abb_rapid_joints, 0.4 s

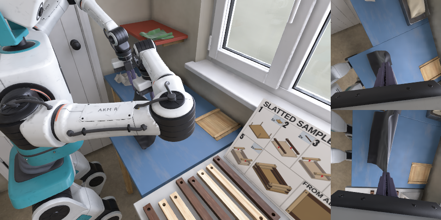R joints 96 37 -88 114 -92 91 -13, 433 -123 968, 16 0 -99, 99 0 16, 2. L joints 128 24 -128 115 -74 57 152, 433 109 950, 17 0 -99, 95 -26 17, 2. Torso joints 352. Base. Camera 147 -648 1452, 40 66 -63, 85 -52 -1
T_ROB_R: MoveAbsJ [96.1,36.9,-87.9,114.4,-92.1,91.2,-12.9], vmax, fine, tool0;
T_ROB_R: g_MoveTo 1.9;
T_ROB_L: MoveAbsJ [128.3,24.4,-128.5,114.5,-74.0,57.3,151.5], vmax, fine, tool0;
T_ROB_L: g_MoveTo 2.4;
Set_torso [352.0];
Set_base [0.0,0.0,0.0];

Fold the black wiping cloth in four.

T_ROB_R: MoveAbsJ [93.3,35.3,-89.6,108.4,-95.0,88.9,-17.2], vmax, fine, tool0;
T_ROB_R: g_MoveTo 0.4;
T_ROB_L: MoveAbsJ [123.5,22.6,-129.7,108.5,-75.4,56.0,148.6], vmax, fine, tool0;
T_ROB_L: g_MoveTo 0.0;
Set_base [0.1,0.0,0.0];
